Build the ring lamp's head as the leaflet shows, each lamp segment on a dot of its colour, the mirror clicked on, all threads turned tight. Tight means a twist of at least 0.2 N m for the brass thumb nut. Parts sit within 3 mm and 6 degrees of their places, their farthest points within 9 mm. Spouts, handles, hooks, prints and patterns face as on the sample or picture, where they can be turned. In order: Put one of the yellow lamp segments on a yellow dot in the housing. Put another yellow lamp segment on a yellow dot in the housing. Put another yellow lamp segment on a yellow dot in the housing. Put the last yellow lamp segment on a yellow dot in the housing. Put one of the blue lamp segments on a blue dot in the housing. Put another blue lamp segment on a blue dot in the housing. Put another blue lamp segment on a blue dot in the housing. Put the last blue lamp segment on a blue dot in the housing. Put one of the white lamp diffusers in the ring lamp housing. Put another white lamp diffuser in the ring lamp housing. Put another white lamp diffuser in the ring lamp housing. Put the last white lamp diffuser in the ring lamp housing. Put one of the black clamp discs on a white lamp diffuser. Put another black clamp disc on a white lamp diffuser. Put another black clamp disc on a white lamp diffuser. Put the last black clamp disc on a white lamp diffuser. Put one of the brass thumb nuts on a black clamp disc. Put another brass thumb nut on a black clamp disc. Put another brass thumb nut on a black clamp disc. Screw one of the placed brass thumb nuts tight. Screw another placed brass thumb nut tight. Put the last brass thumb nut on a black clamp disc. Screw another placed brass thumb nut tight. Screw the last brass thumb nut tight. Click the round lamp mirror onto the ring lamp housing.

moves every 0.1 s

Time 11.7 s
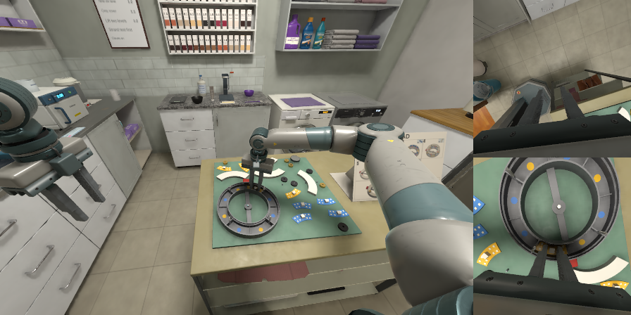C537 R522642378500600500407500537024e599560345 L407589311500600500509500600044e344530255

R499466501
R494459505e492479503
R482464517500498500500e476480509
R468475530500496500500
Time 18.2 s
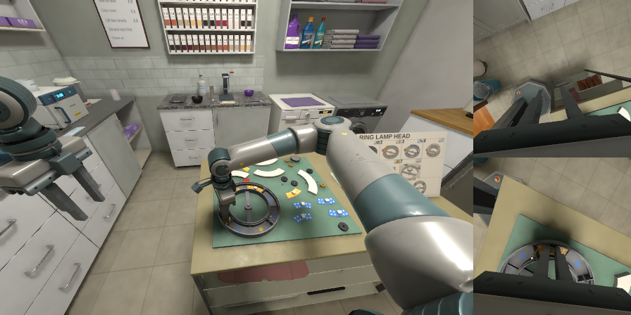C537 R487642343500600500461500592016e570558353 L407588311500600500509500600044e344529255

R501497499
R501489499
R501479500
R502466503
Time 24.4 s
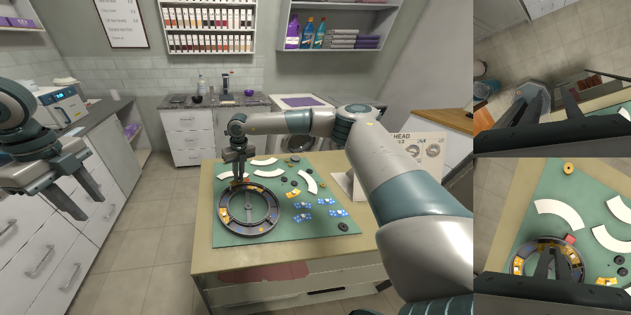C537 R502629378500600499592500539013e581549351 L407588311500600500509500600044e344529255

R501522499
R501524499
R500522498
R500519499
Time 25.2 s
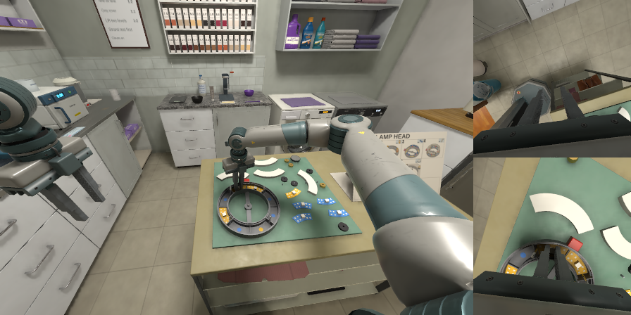C537 R502642378500600500592500539013e581556351 L407588311500600500509500600044e344529254

hold
hold
hold
R501498499500500500511
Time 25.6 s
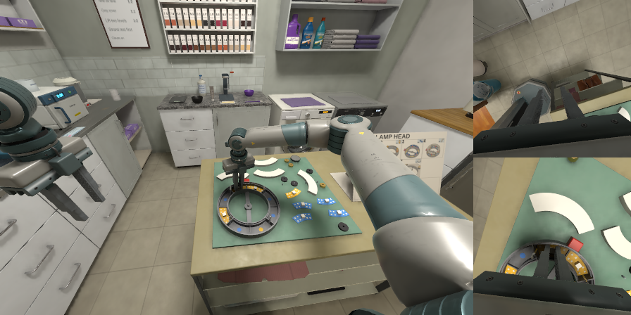C537 R502643378500600500592500539014e581557351 L407588311500600500509500600044e344529254

R501496499
R501487499
R501477499
R506463499
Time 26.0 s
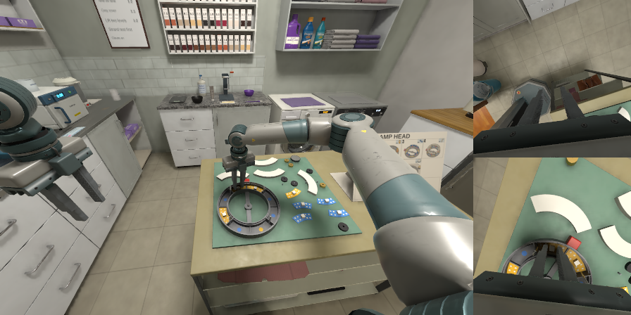C537 R502638378500600500592500539024e581555351 L407588311500600500509500600044e344529254

R515456498500499500500e514474495
R535463497500498500500
R555478495500497500500
R570493493499496500500
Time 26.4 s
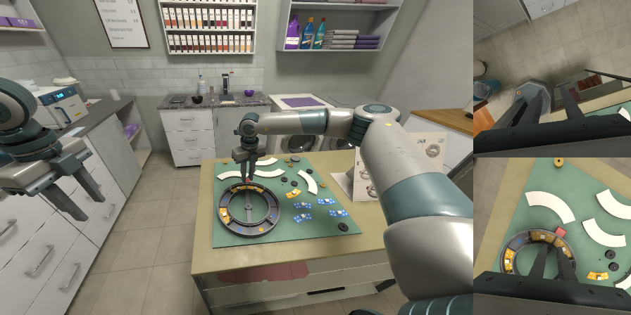C537 R515627377500600501591500542024e591548348 L407589311500600500509500600044e344530255

R576500493499496500508
R577503493500495500500
R576504492500495499500e558504467
R573507492500496499500e554504465
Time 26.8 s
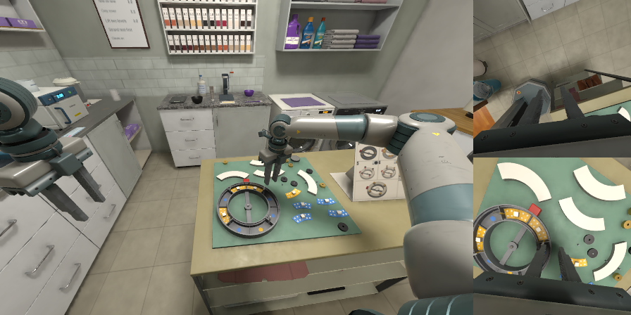C537 R540629375500600501588500547032e613550337 L407589311500600500509500600044e344530254

R569511493500496499500
R561520494
R551526495499498500500
R538527496499498500500
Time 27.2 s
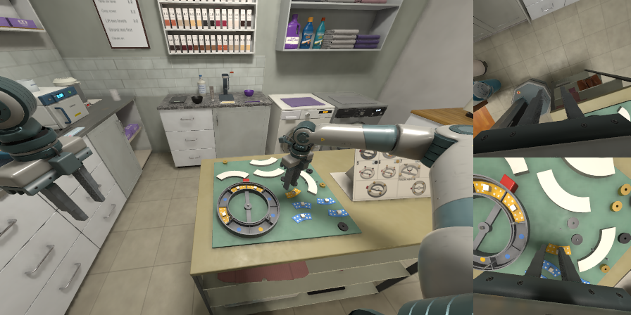C537 R561635373499600500587500550032e629552326 L407588311500600500509500600044e344529255

R526521496
R514512497
hold
hold
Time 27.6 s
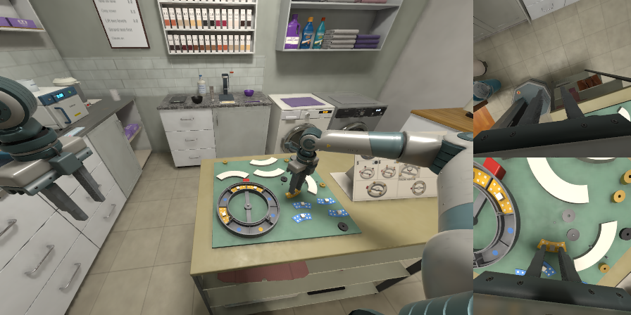C537 R566640372499600500586501551032e633555322 L407588311500600500509500600044e344529255

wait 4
R499498500
hold
hold
hold
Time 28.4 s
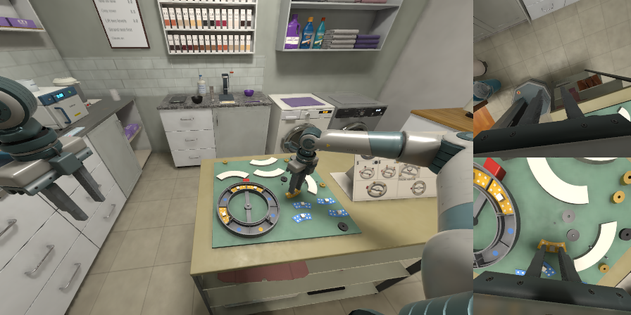C537 R566640373500600500586501551032e632555322 L407588311500600500509500600044e344529255

R500504499
R500509498
R500511498
R500510499
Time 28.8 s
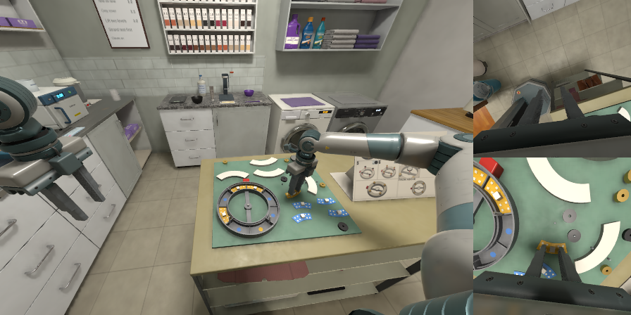C537 R566643372500600500586501551032e632556322 L407588311500600500509500600044e344529255

R500506499
R500503499501500500478
hold
hold
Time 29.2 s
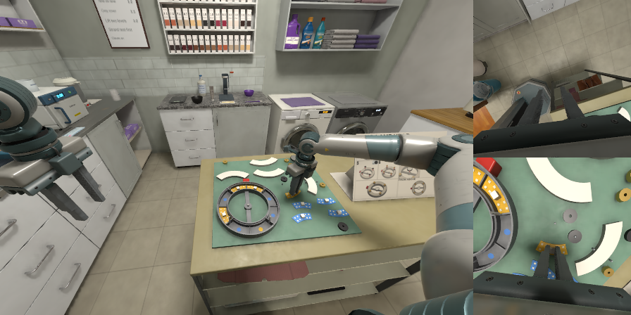C537 R566644372500600500586500551013e632557322 L407588311500600500509500600044e344529255

hold
R500497499
R500489499500500499497
R500479499500500499506
R499465498e501485499
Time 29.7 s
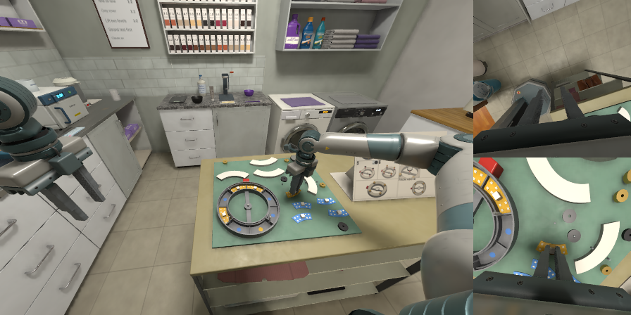C537 R566641372500600500586500551013e632556322 L407588311500600500509500600044e344529255

R496456495e499482500
R485456484500501500500e498482501
R472466471499502500500e493488506
R460480459499503500500e488490511
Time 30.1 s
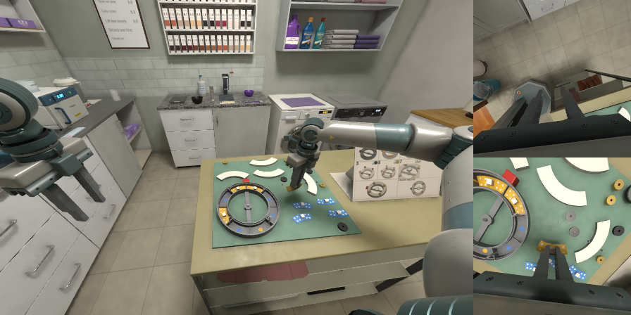C537 R561628368500600501587500550013e632551322 L407589311500600500509500600044e344530255

R453493453499504500500
R450501449500504500500
R449504447500504501500
R449504447499504501500
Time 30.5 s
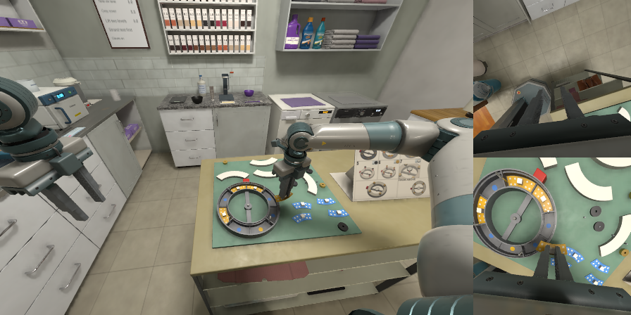C537 R545627352501600501589499546013e626549328 L407588311500600500509500600044e344530255

R449504447499505501500e459498530
R452504450499504500500e456497531
R457504455499504500500e455498529
R467503465e463500522
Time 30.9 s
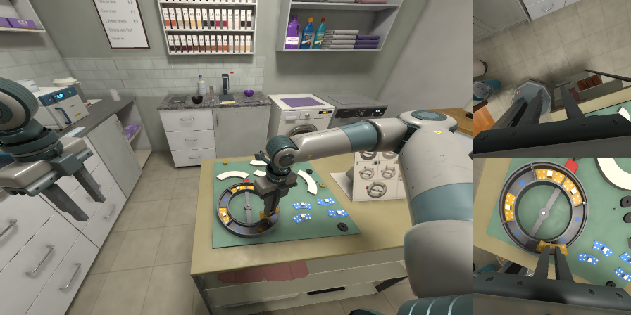C537 R528629335501600501591499541013e611548338 L407589311500600500509500600044e344530255

R476502475500502501500e472499515
R487501485e484501508
hold
hold
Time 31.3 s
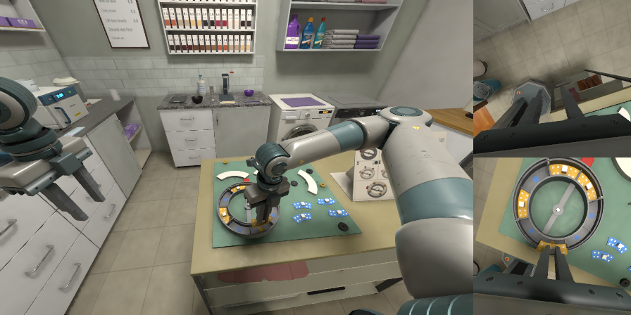C537 R522629329500600501592500539013e604548342 L407588311500600500509500600044e344529255

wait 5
R501500499
hold
hold
R501507499
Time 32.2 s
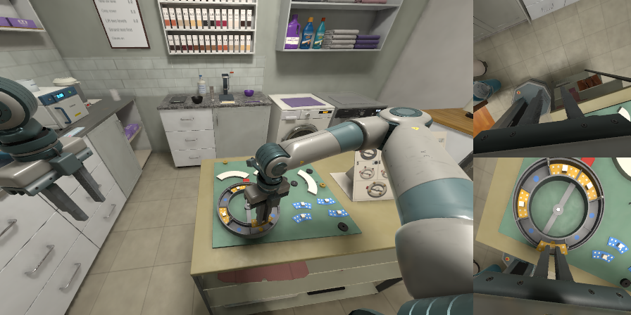C537 R522629329500600500592500539013e604548342 L407588311500600500509500600044e344530255

R502515500
R502522500
R502524500
R501522500
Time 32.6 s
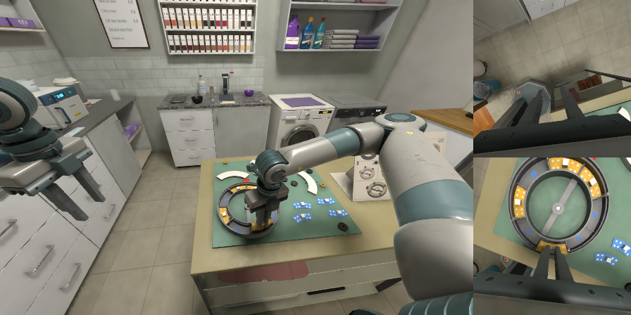C537 R522636329500600500592500539013e604553343 L407588311500600500509500600044e344530255

R501519499
R500516499
R500513499
R500508499
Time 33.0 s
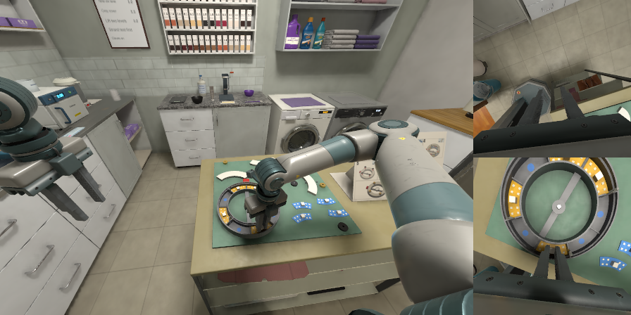C537 R522642329500600500592500539013e604557343 L407588311500600500509500600044e344530255

hold
hold
hold
R501499499500500500511
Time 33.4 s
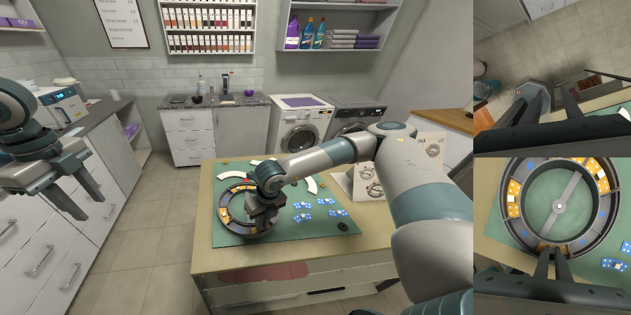C537 R522643329500600500592500539013e604558343 L407588311500600500509500600044e344530255

R501497500
R501490500e500490500 Le501501503
R500480500
R501468501500501500500
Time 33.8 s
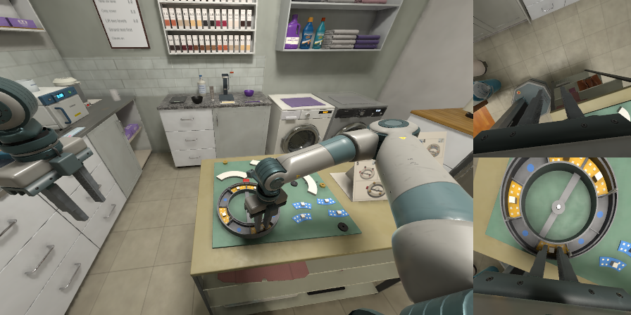C537 R522640329500600500592500539024e604555343 L407589311500600500509500600044e344530255

R505460504500502500500
R515463516500506500500
R525471530500511500500
R535483543499515500500
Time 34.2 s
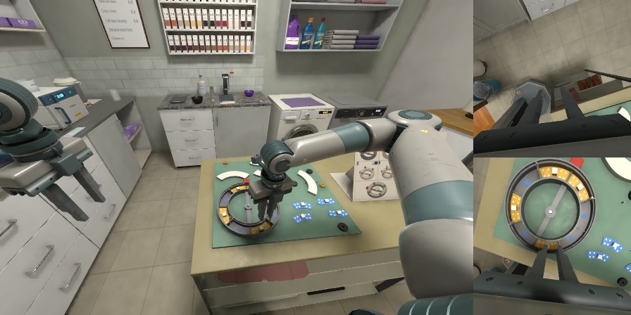C537 R526628334500600501594500534024e610549339 L407589311500600500509500600044e344530255

R539492548499517500508e535498477
R539498547500516500500e530500479
R535499542501515500500
R527499532501512499500
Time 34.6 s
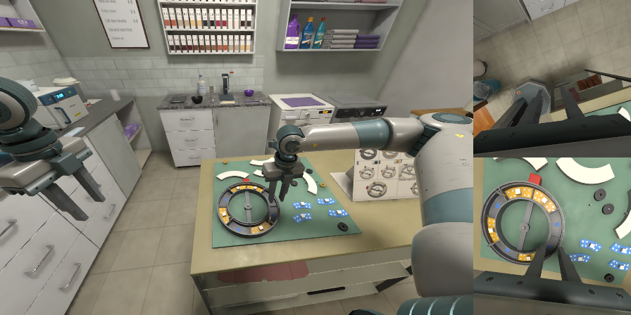C537 R539626350499600499599501515032e621548331 L407588311500600500509500600044e344530255

R519499523501508499500
R510499513
R504500505501502500500
hold
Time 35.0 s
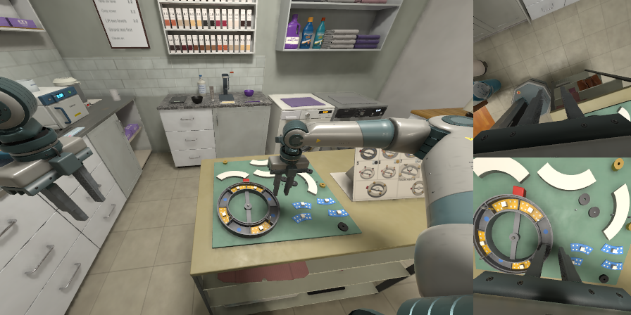C537 R544626356500600500600500508032e624548329 L407588311500600500509500600044e344530255

R500499499
hold
hold
hold
B500499499
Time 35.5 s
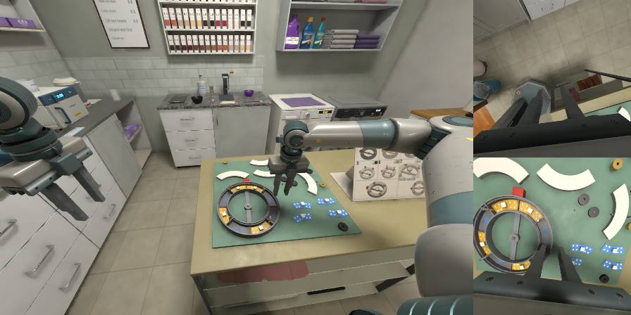C537 R544626356500600500600500507032e624549329 L407588311500600500509500600044e344530255

B500490494
B499475486
B498463480
B497460478
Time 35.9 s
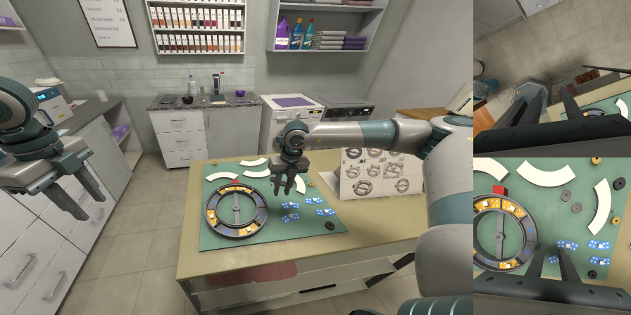C537 R545626357500600500600500507032e622549330 L408588311500600500509500600044e343530253

B498468482
B499484491
hold
hold
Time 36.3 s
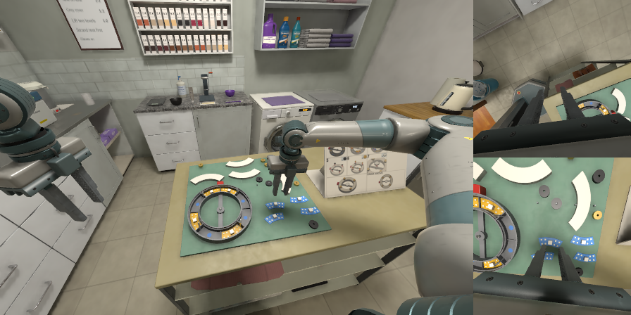C537 R543626356499600500600501507032e623548329 L406588311500600500509500600044e343530254

hold
hold
hold
hold
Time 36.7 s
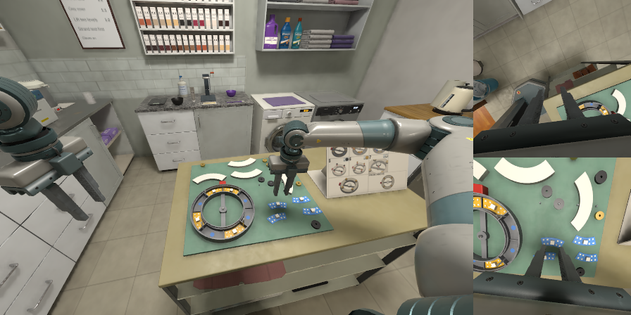C537 R544626356500600500600500507032e623549329 L407588311500600500509500600044e343530255

hold
hold
hold
hold
